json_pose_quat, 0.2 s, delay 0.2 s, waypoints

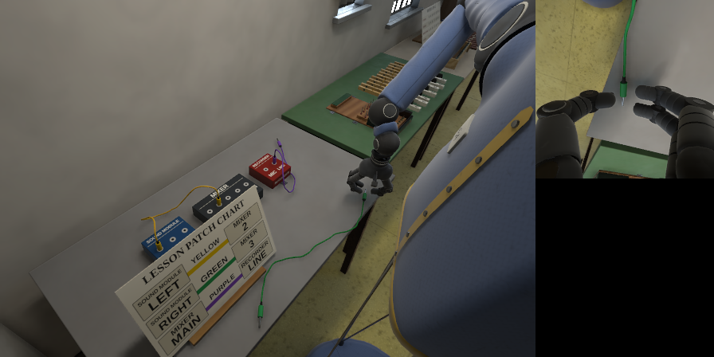R 232 -510 831, 2 -17 -99, 100 7 1, 27, tips 0 -25 159, 15 25 160, -15 24 160. Base. Camera 272 409 1665, 27 -67 -69, -91 -40 4
{"arm": {"position": [0.232, -0.510, 0.831], "rotation": [0.066, 0.681, 0.727, -0.055], "gripper": 0.027, "thumb": [0.000, -0.025, 0.159], "index": [0.015, 0.025, 0.160], "middle": [-0.015, 0.024, 0.160]}, "base": [0.000, 0.000, 0.000]}

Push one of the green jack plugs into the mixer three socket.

{"arm": {"position": [0.231, -0.509, 0.820], "rotation": [0.059, 0.681, 0.728, -0.051], "thumb": [0.000, -0.026, 0.158], "index": [0.015, 0.024, 0.160], "middle": [-0.015, 0.025, 0.160]}, "base": [0.000, 0.000, 0.001]}
